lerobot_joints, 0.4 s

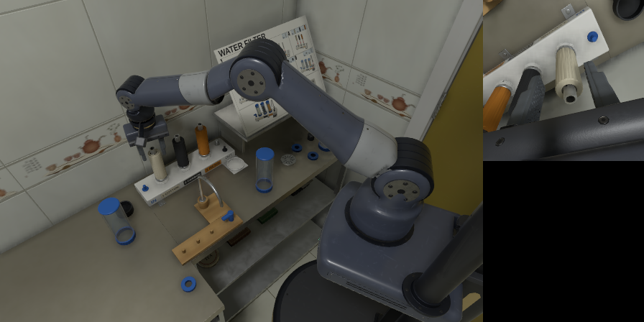R joints -8 64 40 -4 72 47, 707 76 979, 8 -6 -99, 62 79 1, 49. Torso joints 571. Base. Camera 141 544 1614, 35 -62 -71, -89 -46 -3
{"j1.pos": -8.0, "j2.pos": 64.2, "j3.pos": 39.7, "j4.pos": -4.1, "j5.pos": 71.9, "j6.pos": 47.2, "grip.pos": 45, "t1.pos": 570.8, "forward.pos": 0.0, "left.pos": 0.0, "turn_left.pos": 0.0}

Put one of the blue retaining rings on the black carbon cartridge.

{"j1.pos": -15.1, "j2.pos": 57.3, "j3.pos": 58.0, "j4.pos": -3.5, "j5.pos": 62.0, "j6.pos": 54.7, "grip.pos": 59, "t1.pos": 570.8, "forward.pos": 0.0, "left.pos": 0.0, "turn_left.pos": 0.0}
